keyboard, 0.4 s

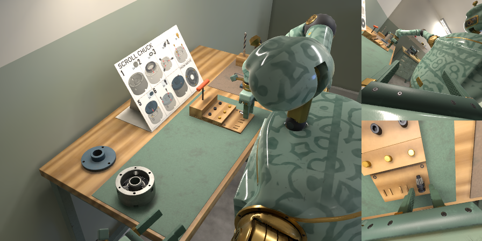R 256 872 1153, 1 100 -1, 54 0 84, 36. L -49 723 520, 73 -21 65, 51 -47 -72, 110. Base. Camera 897, -1 62 79, 100 2 0

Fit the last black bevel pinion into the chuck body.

R> x36
